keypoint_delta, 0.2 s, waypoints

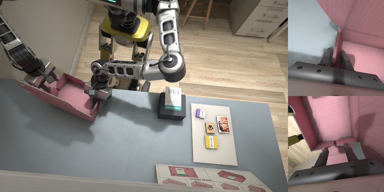R -391 686 344, 0 100 -1, -39 0 -92, 49. L -184 728 246, -19 81 -56, -92 5 38, 33. Base. Camera 1586, 5 92 39, 100 -5 0

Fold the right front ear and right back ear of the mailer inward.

R500507500502499507499500499 L498499501519499492481501508
